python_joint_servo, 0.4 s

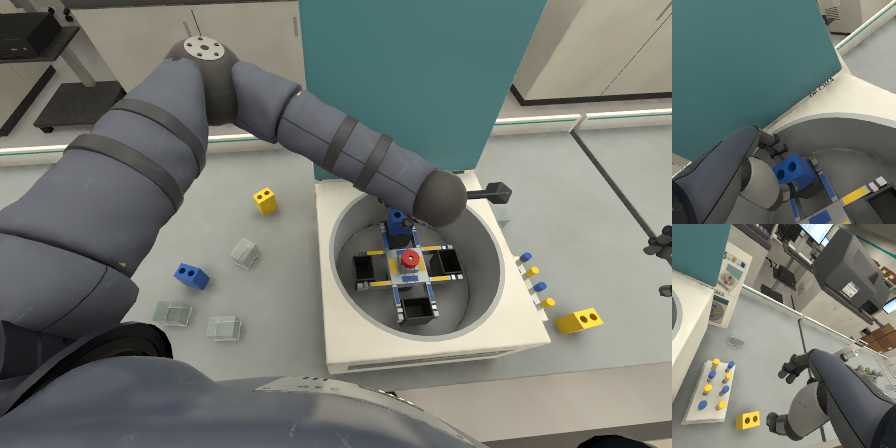R joints 119 110 -112 135 65 -71 38, 378 -422 276, -1 0 -100, 99 -16 -1, 50, tips 15 14 124, 24 79 125, 6 79 125, -10 40 66, -21 39 60. L joints 90 4 -107 106 53 -93 124, 462 -51 182, 1 -2 -100, -95 -30 -1, 27, tips 15 -25 124, 23 -67 125, 6 -67 126, -10 -43 56, -22 -41 51. Torso joints 749. Base. Camera 117 14 666, 51 11 -85, 21 -98 0
right.servo_j([2.072, 1.912, -1.956, 2.358, 1.137, -1.232, 0.663])
right.gripper.move(0.050)
right.move_thumb(0.015, 0.014, 0.124)
right.move_index(0.024, 0.079, 0.125)
right.move_middle(0.006, 0.079, 0.125)
right.move_ring(-0.010, 0.040, 0.066)
right.move_little(-0.021, 0.039, 0.060)
left.servo_j([1.571, 0.076, -1.864, 1.855, 0.921, -1.626, 2.166])
left.gripper.move(0.027)
left.move_thumb(0.015, -0.025, 0.124)
left.move_index(0.023, -0.067, 0.125)
left.move_middle(0.006, -0.067, 0.126)
left.move_ring(-0.010, -0.043, 0.056)
left.move_little(-0.022, -0.041, 0.051)
torso.move(0.749)
base.move(0.000, 0.000, 0.000)

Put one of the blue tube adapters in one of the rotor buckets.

right.move_index(0.024, 0.080, 0.125)
right.move_middle(0.007, 0.079, 0.125)
left.servo_j([1.552, 0.071, -1.879, 1.844, 0.901, -1.618, 2.173])
left.gripper.move(0.012)
left.move_thumb(0.017, -0.050, 0.116)
left.move_index(0.022, -0.055, 0.122)
left.move_middle(0.006, -0.055, 0.121)
left.move_little(-0.021, -0.041, 0.052)
